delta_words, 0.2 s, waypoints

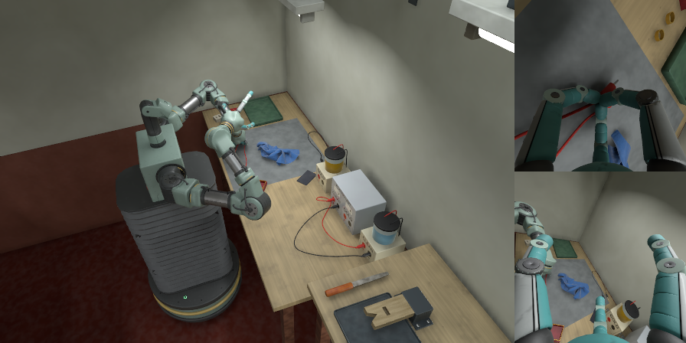R -125 801 1282, 34 7 94, 94 1 -34, 142, tips 0 -82 147, 71 41 147, -71 41 147. L -200 1264 1664, 0 85 53, 1 -53 85, 1, tips 0 7 129, 9 -3 133, -9 -3 133. Base. Camera 1285, -5 67 74, 100 8 0

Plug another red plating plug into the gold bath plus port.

R right 0 L up 37 cw 1 close 1t500499500i492502495m508503495 B500500500
